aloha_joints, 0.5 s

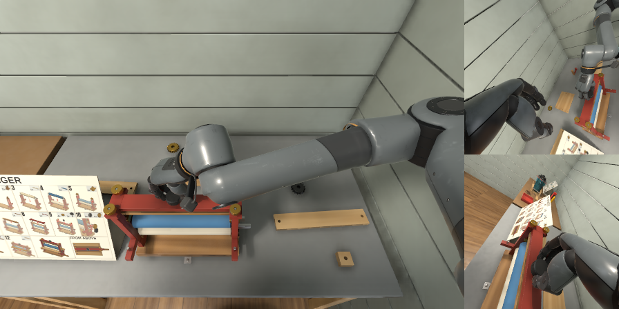R joints 75 38 -86 125 50 -50 43, 389 139 295, 0 0 -100, 33 94 0, 29, tips 16 25 123, 26 71 124, 6 70 124, -13 42 57. L joints 87 137 -55 129 140 -72 -14, 376 349 609, 1 0 -100, -82 57 -1, 37, tips 17 -20 124, 26 -74 125, 6 -74 125, -13 -40 67. Torso joints 781. Base. Head 0 50. Camera 127 -1 770, 64 0 -77, 0 -100 0
[1.523, 2.390, -0.954, 2.249, 2.437, -1.258, -0.243, 0.39, 0.017, -0.020, 0.124, 0.026, -0.074, 0.125, 0.006, -0.074, 0.125, -0.013, -0.040, 0.067, 1.316, 0.671, -1.509, 2.178, 0.866, -0.868, 0.748, 0.31, 0.016, 0.025, 0.123, 0.026, 0.071, 0.124, 0.006, 0.070, 0.124, -0.013, 0.042, 0.057, 0.781, 0.000, 0.000, 0.000, -0.002, 0.881]

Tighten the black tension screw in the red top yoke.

[1.521, 2.392, -0.960, 2.250, 2.436, -1.254, -0.248, 0.39, 0.017, -0.020, 0.124, 0.026, -0.074, 0.125, 0.006, -0.074, 0.124, -0.013, -0.040, 0.067, 1.193, 0.394, -1.486, 2.140, 0.505, -1.602, 1.672, 0.15, 0.020, 0.045, 0.117, 0.025, 0.059, 0.122, 0.006, 0.061, 0.121, -0.013, 0.043, 0.056, 0.782, 0.000, 0.000, 0.000, -0.001, 0.881]
